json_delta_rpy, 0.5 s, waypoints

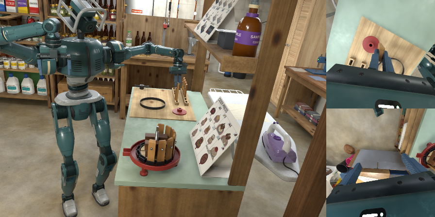R 372 -239 408, 0 0 -100, 26 97 0, 110. L 288 565 225, 23 -7 -97, -31 -95 0, 11. Base. Camera 1608 -522 798, -73 55 -41, 56 82 9

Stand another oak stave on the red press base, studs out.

{"right": {"position": {"x": -0.1, "y": 0.0, "z": 0.4}}, "left": {"position": {"x": 110.5, "y": -175.0, "z": -0.6}, "rotation": {"roll": -0.7, "pitch": 0.3, "yaw": 10.5}, "grip": 0.00}}
